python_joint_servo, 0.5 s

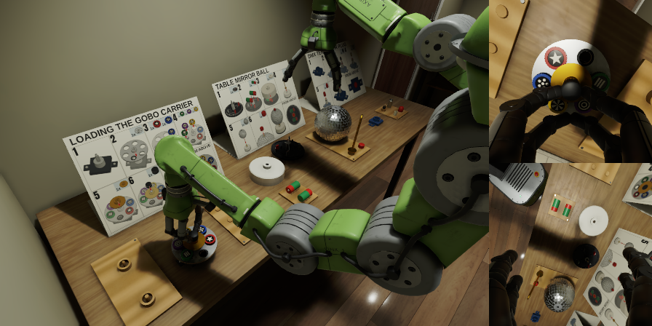R joints -22 68 34 11 122 147 98, 649 38 369, 0 2 -100, 70 71 1, 126, tips 18 -74 147, 18 74 147, -18 74 147, -18 -74 147. L joints 35 9 37 63 128 138 51, 469 473 79, 0 0 -100, -75 66 0, 19, tips 19 18 146, 18 -17 146, -18 -6 142, -18 6 142. Torso joints 794. Base. Camera -61 517 699, 74 -29 -61, -35 -94 2
right.servo_j([-0.385, 1.192, 0.585, 0.193, 2.124, 2.565, 1.702])
right.gripper.move(0.126)
right.move_thumb(0.018, -0.074, 0.147)
right.move_index(0.018, 0.074, 0.147)
right.move_middle(-0.018, 0.074, 0.147)
right.move_ring(-0.018, -0.074, 0.147)
left.servo_j([0.616, 0.152, 0.640, 1.097, 2.226, 2.408, 0.894])
left.gripper.move(0.019)
left.move_thumb(0.019, 0.018, 0.146)
left.move_index(0.018, -0.017, 0.146)
left.move_middle(-0.018, -0.006, 0.142)
left.move_ring(-0.018, 0.006, 0.142)
torso.move(0.794)
base.move(0.000, 0.000, 0.000)

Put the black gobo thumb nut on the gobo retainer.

right.servo_j([-0.386, 1.190, 0.589, 0.192, 2.122, 2.567, 1.702])
left.servo_j([0.574, 0.055, 0.818, 0.981, 2.269, 2.349, -0.205])
left.gripper.move(0.004)
left.move_thumb(0.019, 0.009, 0.143)
left.move_index(0.018, -0.003, 0.141)
left.move_middle(-0.018, -0.004, 0.141)
left.move_ring(-0.018, 0.005, 0.142)
